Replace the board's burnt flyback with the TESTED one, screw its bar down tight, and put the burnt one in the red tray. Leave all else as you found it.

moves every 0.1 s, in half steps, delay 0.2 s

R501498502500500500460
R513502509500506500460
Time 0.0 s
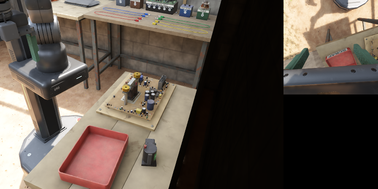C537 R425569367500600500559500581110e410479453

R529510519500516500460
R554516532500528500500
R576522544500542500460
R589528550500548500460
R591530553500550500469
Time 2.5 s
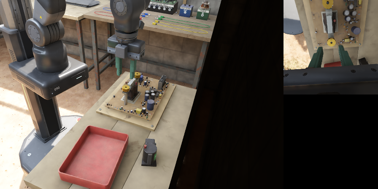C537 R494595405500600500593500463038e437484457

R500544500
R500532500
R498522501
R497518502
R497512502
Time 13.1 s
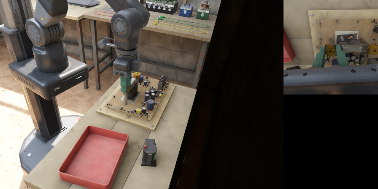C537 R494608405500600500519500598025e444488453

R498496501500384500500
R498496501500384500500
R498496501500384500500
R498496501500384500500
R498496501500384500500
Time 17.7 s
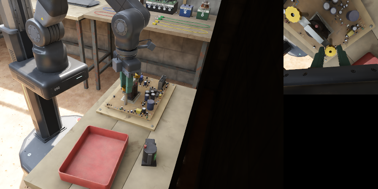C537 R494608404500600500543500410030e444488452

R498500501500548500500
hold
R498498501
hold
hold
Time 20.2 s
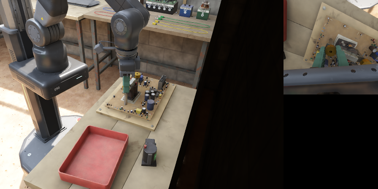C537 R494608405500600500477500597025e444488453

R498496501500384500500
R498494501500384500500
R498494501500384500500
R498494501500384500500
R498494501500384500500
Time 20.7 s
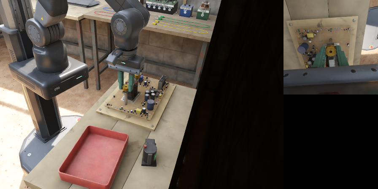C537 R494608405500600500403500524025e443488453

R498494501500384500500
R498494501500406500500
R498494501500450500500
hold
hold
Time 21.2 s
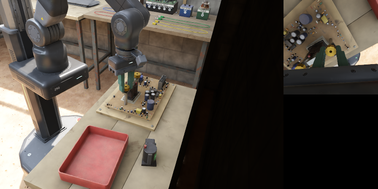C537 R494608405500600500424500435025e444488453

R498498501500500500500
hold
hold
hold
R498498501500500500510
R498498501500500500505
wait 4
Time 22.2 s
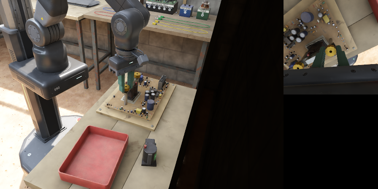C537 R494608404500600500426500433031e444488452

R498500501500502500500
R498498501500536500500
R498496501500582500500
R498496501500608500500
R498498501500614500500
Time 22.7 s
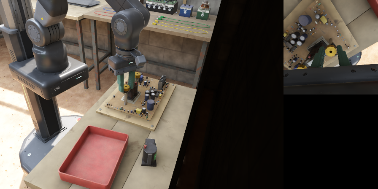C537 R494607405500600500415500448030e444488452

R498498501500616500500
R498498501498616501500
R498500501498616501500
R498500501500616500500
R498500501500616500500
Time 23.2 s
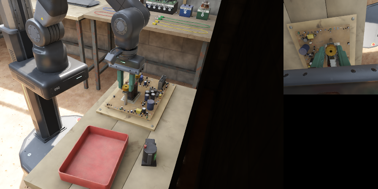C537 R494607405500600500414500550030e443488453

R498498501500616500500
R498498501500614500500
R498498501500614500500
R498500501500616500500
R498500501500616500500
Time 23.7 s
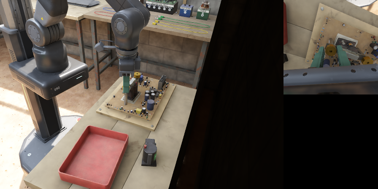C537 R494607404500600500504500600030e444488453

R498500501500616500500
R498498501500616500500
R498498501499616498500
R498498501499616498500
R497500502500616500500
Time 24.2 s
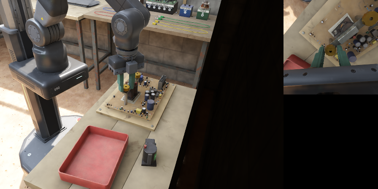C537 R494608404500600500590500543030e444488452

R498500501500616500500
R498500501500614500500
R498498501500614500500
R498498501500616500500
R498498501500616500500
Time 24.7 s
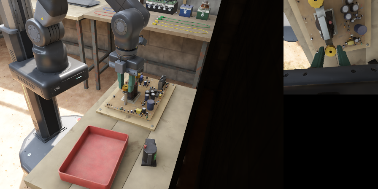C537 R494608405500600500573500432030e444488453

R498500501500616500500
R498500501499614498491
R498500501499582498500
R498498501500536500500
hold
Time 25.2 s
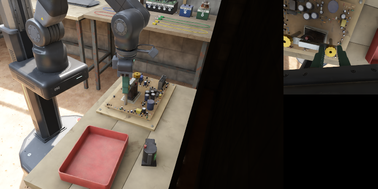C537 R494608405500600500487500401029e444488452

R498498501500498500500
R498498501500464500495
R498498501500418500500
R498498501500392500500
R498498501500386500500
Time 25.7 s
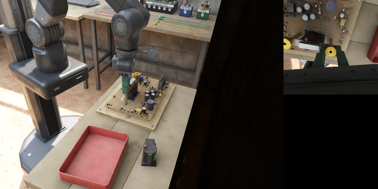C537 R494608405500600500498500400025e444488452

R498498501500384500500
R498496501500384500500
R498496501500384500500
R498496501500384500500
R498496501500384500500
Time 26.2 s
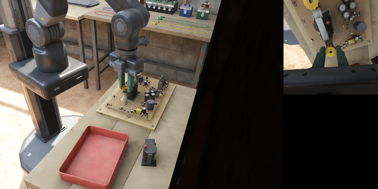C537 R494608405500600500592500461025e444488453

R498496501500384500500
R498496501500384500500
R498496501500384500500
R498496501500384500500
R500496500500384500500
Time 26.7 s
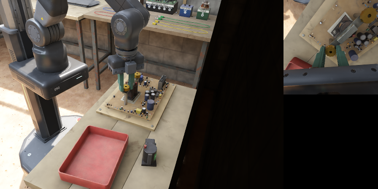C537 R494608405500600500577500563025e444488453

R500496500500384500500
R498496501500384500500
R498496501500384500500
R498496501500384500500
R498496501500384500500
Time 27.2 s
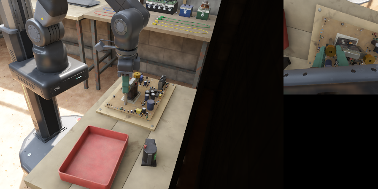C537 R494608405500600500480500598025e444488453

R498496501500384500500
R498496501500384500500
R498494501500384500500
R498494501500384500500
R498494501500384500500
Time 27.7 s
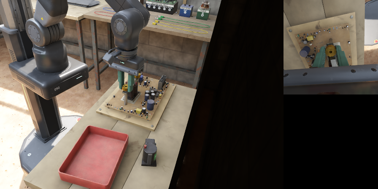C537 R494608405500600500407500538025e444488453

R498494501500384500500
R498494501500386500500
R498494501500418500500
R498494501500464500500
hold
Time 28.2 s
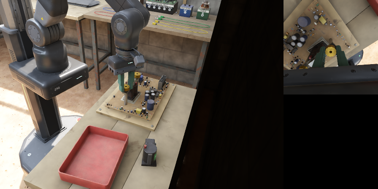C537 R494608405500600500421500438025e444488453

hold
R498498501
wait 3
R498498501500500500510
R498498501500500500505
hold
hold
R498498501500508500500
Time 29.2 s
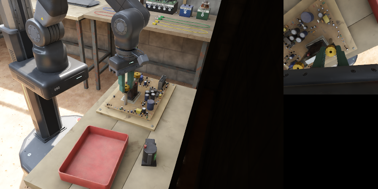C537 R494608405500600500426500432031e444488452

R498498501500550500500
R498496501500592500500
R498496501500612500500
R498498501500616500500
R498498501500618500500
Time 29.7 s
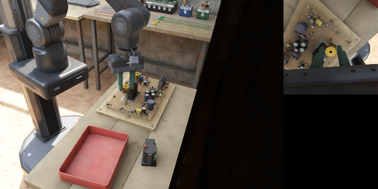C537 R494607404500600500404500472030e444488452

R498498501500618500500
R498498501500616500500
R498500501500616500500
R498500501500616500500
R498500501500616500500
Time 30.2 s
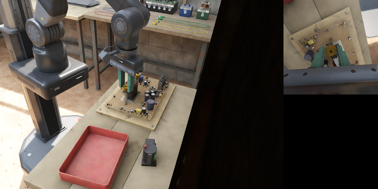C537 R494607404500600500432500573030e443488452

R498498501500616500500
R497498502500616500500
R497498502500616500500
R498500501500618500500
R500500500500618500500
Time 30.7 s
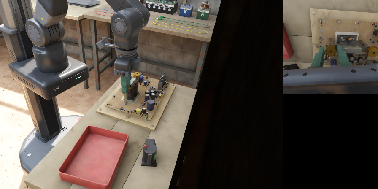C537 R494607405500600500533500594030e443488453

R498498501500616500500
R498498501500616500500
R498498501500616500500
R498500501500616500500
R498500501500616500500
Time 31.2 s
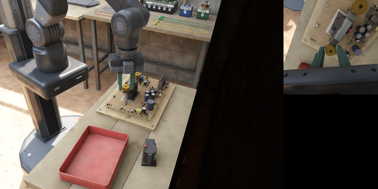C537 R494607404500600500599500513030e443488453

R498498501500616500500
R498498501499618498500
R498498501499618498500
R498498501500616500500
R498500501500616500500
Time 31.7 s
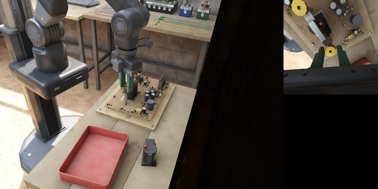C537 R494607404500600500557500418030e444488453

R498500501500608500491
R498498501500568500500
R498498501
R498498501500504500500
R498498501500492500500
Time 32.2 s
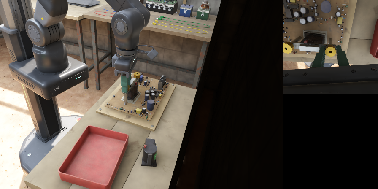C537 R494607405500600500476500403025e444488452

R498498501499454498500
R498498501499412498495
R498498501500392500500
R497498499500388500500
R497498499500388500500
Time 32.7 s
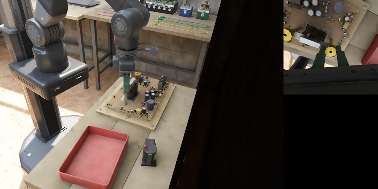C537 R494607405500600500520500402025e443488453

R497498499500388500500
R497498499500388500500
R497496499500390500500
R497496499500390500500
R497496499500388500500
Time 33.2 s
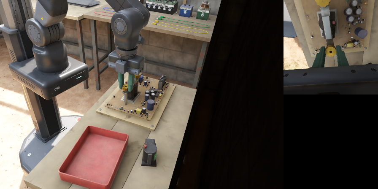C537 R494607405500600500598500478025e443488453

R499496498500388500500
R500496500500388500500
R500496500500388500500
R500496500500388500500
R500496500500388500500
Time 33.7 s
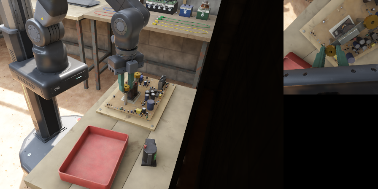C537 R494607405500600500575500566025e443488453

R500496500500388500500
R500494500500390500500
R500494500500390500500
R500494500500388500500
R498494501502388499500
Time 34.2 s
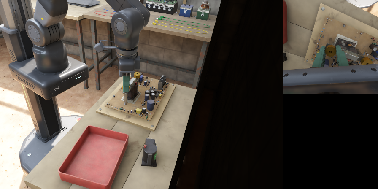C537 R494607405500600500471500596025e443488453

R498494501502388499500
R498496501500396500500
R498498501500434500500
hold
hold
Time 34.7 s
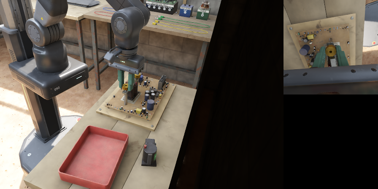C537 R494607404500600500407500538025e443487453

hold
R498486501
R498474501
R498470501
R498472501
R498482501
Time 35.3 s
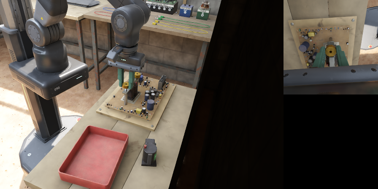C537 R494604405500600501406499534025e442487453

R498492501
hold
hold
R488498477500520500500
R474500452500542500500
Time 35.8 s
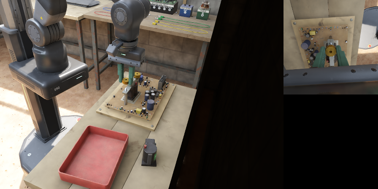C537 R494600405500600501406499534025e440486455

R464502430500560500500
R461508421498570501500
R462532427498576501500
R468560440498578501500
R478580459499576498500
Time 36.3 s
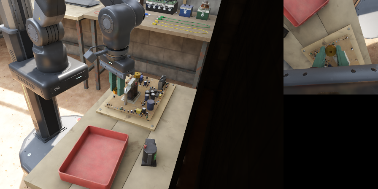C537 R486602389500600501433499574025e440488447

R488588477499574498500
R492582491498568501500
R495572496498558501500
R498552501499534498500
R499532503499512498513
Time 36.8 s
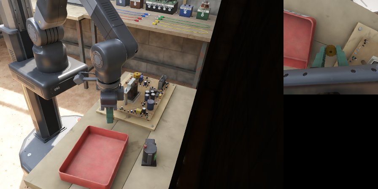C537 R482626380500600500500500600025e449498433

R498514501
hold
hold
hold
R499498503
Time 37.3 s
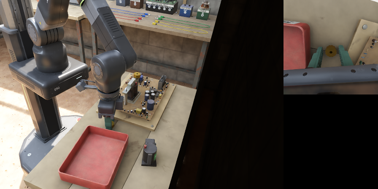C537 R482630380500600500505500600038e451500431

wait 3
R498480501
R498460501500502500500
R499438503500516500500
R502424506500534500500
R506410517500546500500
R511404531500552500500
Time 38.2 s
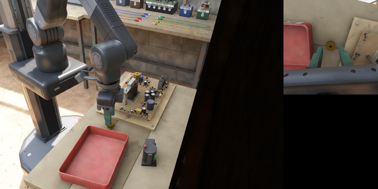C537 R482618381500600500518500598038e446495436

R521412551500554500500
R531432570501554502500
R538462588501554502500
R540484595500554500500
R541496600502554499500
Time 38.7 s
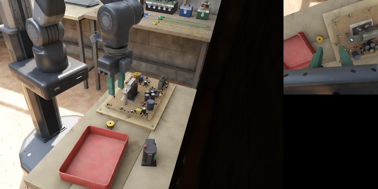C537 R488599393500600500559500581038e439487448

R541498600502556499500
R542500599502554499500
R539502594502552499500
R531506573502542499500
R521508551500528500500
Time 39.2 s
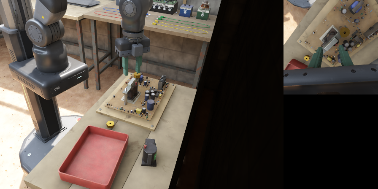C537 R500598420500600500591500542038e439484461

R509506525500514500500
hold
hold
R498500501502500499500
hold
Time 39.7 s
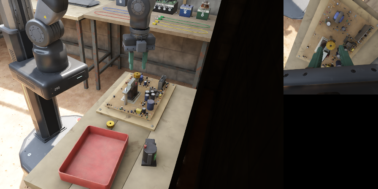C537 R504600429500600500597501525038e440484465

R500508500
R499522498
R497530499
R498528501
R498522501
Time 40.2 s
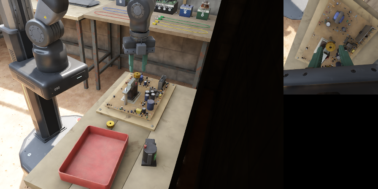C537 R504603429500600500597500525038e442485465

R500518500
R498514501
hold
hold
hold
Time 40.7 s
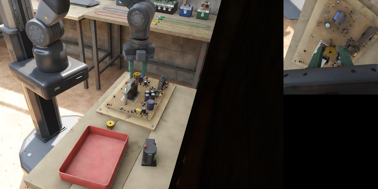C537 R504609429500600500597500525038e446487463

R497498499500500500462
hold
hold
hold
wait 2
R500498500499474498500
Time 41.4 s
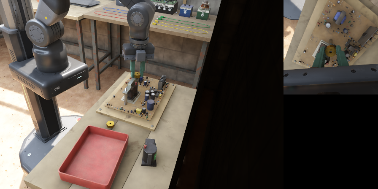C537 R504609429500600500597500525025e446487463

R500498500499430498500
R500498500500398500500
R500498500502386499500
R500498500502386499500
R500498500500386500500
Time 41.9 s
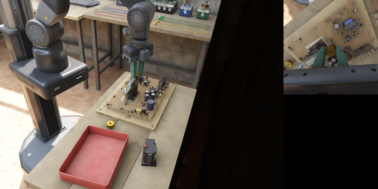C537 R504608429500600500569500572025e446487463

R501498502502386499500
R501498502502386499500
R501496502502386499500
R501496502502386499500
R501496502502386499500
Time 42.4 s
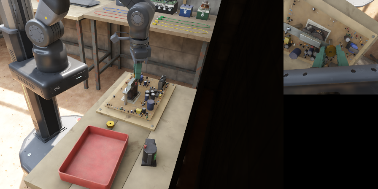C537 R504608429499600500470500595025e446487463

R501496502502386499500
R499496503502384499500
R499496503500384500500
R499496503500386500500
R499496503500386500500
